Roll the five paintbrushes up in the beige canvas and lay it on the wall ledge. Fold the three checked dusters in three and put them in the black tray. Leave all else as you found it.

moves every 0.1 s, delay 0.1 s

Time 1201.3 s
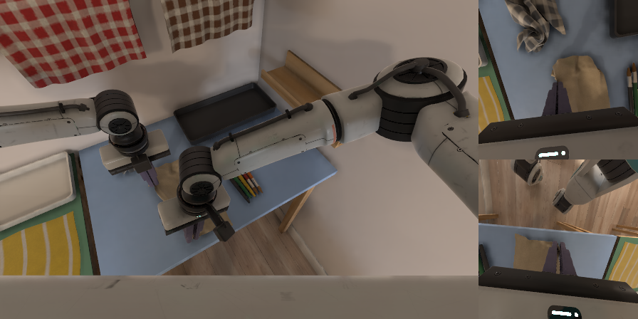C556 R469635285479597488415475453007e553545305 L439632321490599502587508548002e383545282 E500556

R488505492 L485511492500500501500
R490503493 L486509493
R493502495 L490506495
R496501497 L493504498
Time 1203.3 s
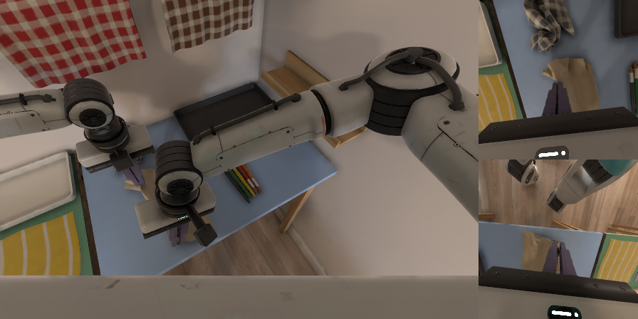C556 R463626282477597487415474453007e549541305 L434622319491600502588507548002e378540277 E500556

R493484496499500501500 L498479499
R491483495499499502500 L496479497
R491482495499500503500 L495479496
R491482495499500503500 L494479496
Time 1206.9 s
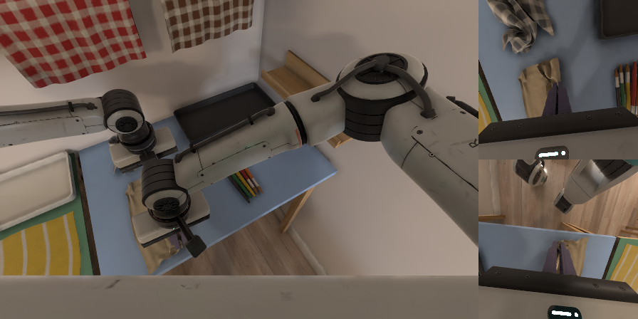C556 R464635283488599493413486452007e540542303 L446633326497600504588501548002e387546285 E500556

R510506505503500496500 L513510508
R507504504502500497500 L510506506
R504502502501500498500 L506504504
R502501501
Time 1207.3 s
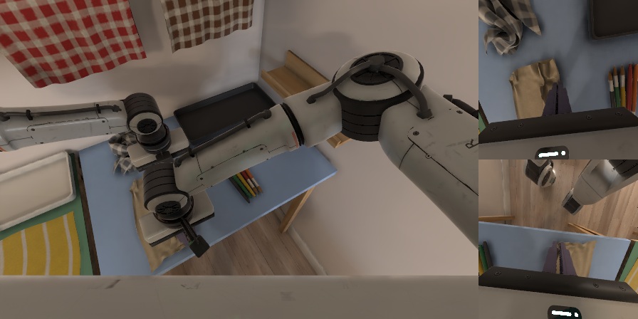C556 R468638285494600497412493452007e539542303 L452638329497600504588501548002e392549289 E500556

hold
hold
R500500499
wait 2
R500500499500500500510 L499500500500500500513
hold
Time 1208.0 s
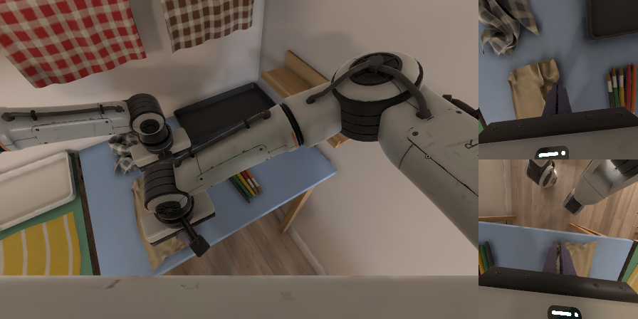C556 R469638285495600497412494452007e539542303 L453638329497600505588501548002e393550289 E500556

L500499500
hold
R499499501500500500518 L500500500500500500515
R499498501 L499499500
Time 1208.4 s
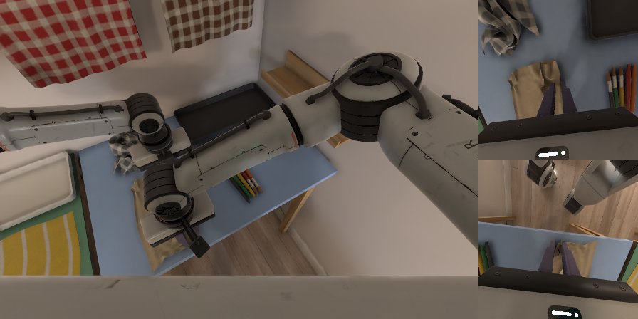C556 R469638285495600497412494452017e539542303 L453638329497600505588500548015e393549289 E500556

R499496501501500499515 L498497500500500499517
R498493502 L497493500
R497490502501500499514 L496491501500500500516
R498488503 L496489501499500500500
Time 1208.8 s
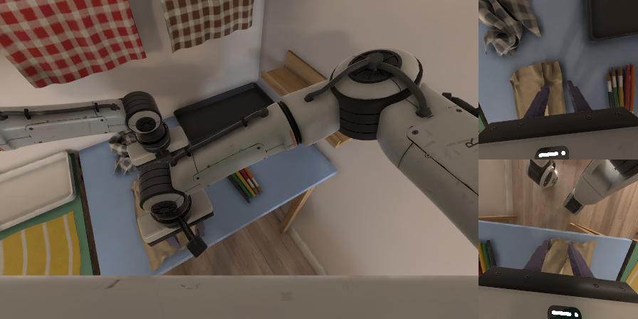C556 R468636285496600498412495452050e538541303 L452637329498600505588500548047e391549288 E500556

R497487503501500499515 L495489501499500499516
R497489504501500498500 L494490502
R496491504501500498519 L493492502499500500520
R495496505 L492495502498500499500
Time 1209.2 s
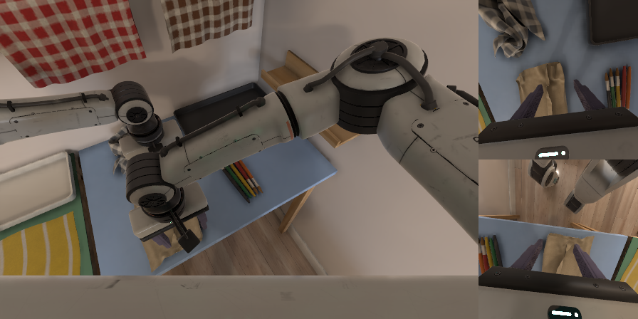C556 R467631287498600499412498452080e537538303 L449632330499600504588499548080e389546287 E500556

R495500506500500499521 L491499502498500499520
R495504505 L491503503
R495507504501500499500e492502497 L492506502499500499500
R497509503e495500498 L495507501
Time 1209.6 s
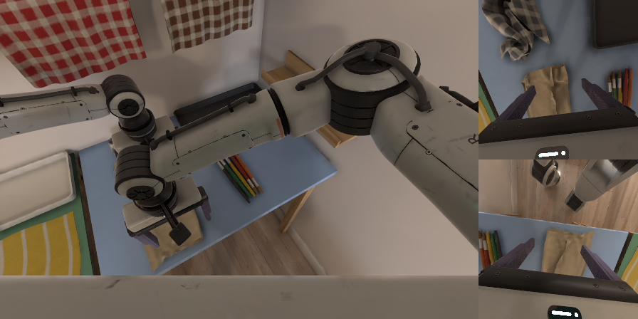C556 R464631289500600499412499452120e535538302 L446631331499600502588500548120e388546286 E500556

R498509502 L497508501499500500500
R499509501 L498510501
R500510501 L500510500
R500510500 L500510499
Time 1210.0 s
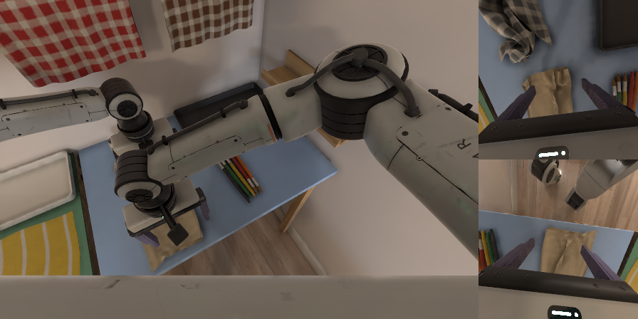C556 R464634290500600500412500452120e532539301 L444634332500600500588500548120e388547286 E500556

R500510500e502512499 L500510500e502501501
R500509500e504514499 L500509501
R500508500e504512499 L500507501
R500505500 L500505500
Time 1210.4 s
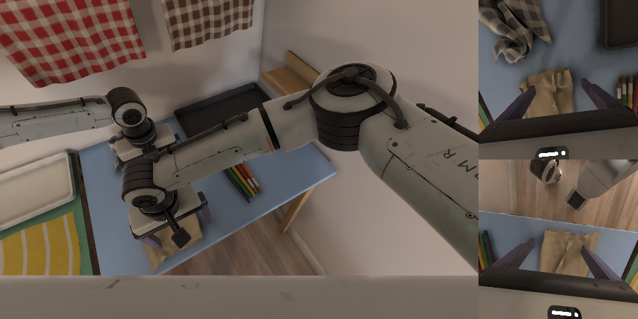C556 R464639290500600500412500452120e533545301 L444639332500600500588500548120e389549286 E500556

R500503500 L500503500
hold
hold
hold
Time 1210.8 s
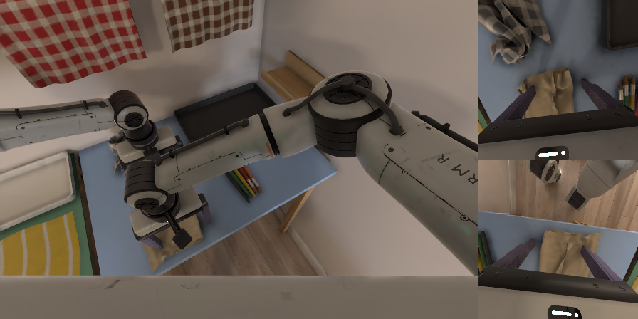C556 R464641290500600500412500452120e533547300 L444641332500600500588500548120e389549286 E500556

R501500501 L501500500
R503500502 L503500501
R507500504 L505500503
R509500505 L507500505
R511500506 L510500505
